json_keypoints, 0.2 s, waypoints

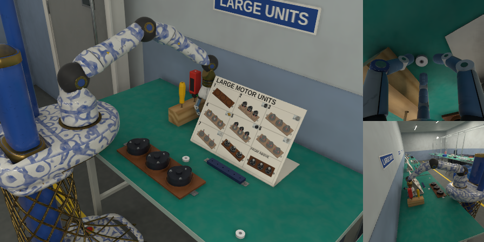R 624 -144 44, 0 0 -100, -87 -50 0, 41, tips 0 -28 147, 25 14 147, -24 14 147. Base. Camera -468 -1108 871, 59 62 -51, 72 -69 1
{"arm": {"points": [623.6, -144.7, 164.2, 649.9, -129.4, 44.2, 597.2, -159.4, 44.2], "thumb": [0.0, -28.4, 146.6], "index": [24.7, 14.2, 146.5], "middle": [-24.3, 13.9, 146.5]}, "base": [0.0, 0.0, 0.000]}

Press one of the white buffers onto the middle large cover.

{"arm": {"points": [618.9, -143.1, 161.5, 644.9, -127.8, 41.5, 592.3, -157.8, 41.5], "thumb": [0.0, -29.0, 147.1], "index": [25.3, 14.8, 146.8], "middle": [-24.7, 14.4, 146.7]}, "base": [0.3, 0.1, 0.000]}
